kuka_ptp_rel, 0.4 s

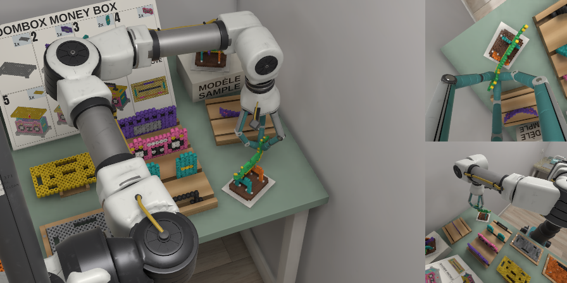R joints 107 -11 96 103 -98 -79 -120, 401 -546 895, 3 -9 -100, 88 47 -2, 1, tips 0 -8 199, 5 5 199, -4 5 198. Torso joints 265. Base. Camera -527 -46 2101, 61 -25 -75, -37 -93 1

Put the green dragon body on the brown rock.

PTP_REL {A1 -1.23, A2 0.13, A3 0.97, A4 0.15, A5 1.49, A6 0.93, A7 -0.30}
GRIP(0.0)
